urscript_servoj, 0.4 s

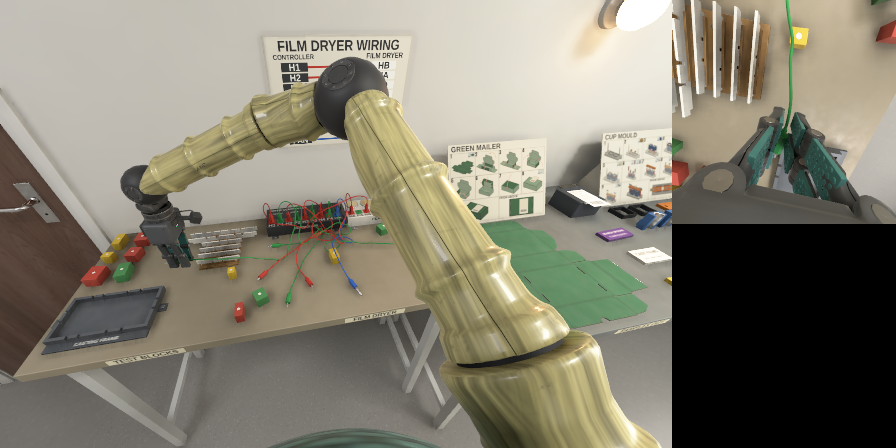R joints 117 -2 58 83 125 63 170, 730 241 102, 1 4 -100, -98 19 0, 12. Torso joints 598. Base. Head -17 38. Camera 133 -25 609, 75 -23 -61, -29 -96 0
servoj([2.0482, -0.0336, 1.0158, 1.4471, 2.1806, 1.0909, 2.9630])
rq_move(227)
set_torso([0.598])
set_base([0.000, 0.000, 0.0000])
set_head([-0.2944, 0.6618])

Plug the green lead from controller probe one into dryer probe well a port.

servoj([2.1144, 0.0675, 1.0936, 1.4928, 2.1977, 1.2050, 2.7203])
rq_move(255)
set_base([0.000, 0.000, 0.0001])
